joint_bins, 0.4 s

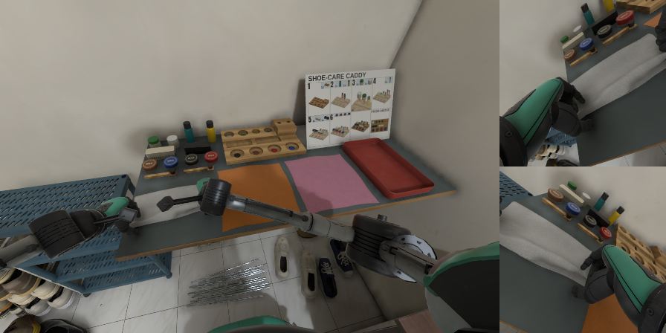R joints 39 20 -64 106 7 -78 66, 456 43 23, 8 11 -99, 99 6 9, 22, tips 15 21 124, 15 73 126, 6 43 74, -10 40 65, -22 39 59. L joints 30 73 -56 124 26 -51 70, 435 243 22, 8 -11 -99, -100 -5 -8, 22, tips 15 -21 125, 15 -73 126, 6 -43 74, -10 -40 66, -21 -39 59. Torso joints 344. Base. Head -12 42. Camera 98 -17 515, 70 -16 -70, -21 -98 1

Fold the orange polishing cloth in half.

127 128 128 130 127 127 128 60 128 128 128 128 128 128 128 128 128 128 128 128 128 128 128 127 130 128 130 127 128 130 59 128 128 128 128 128 128 128 128 128 128 128 128 128 128 128 128 128 128 128 128 128
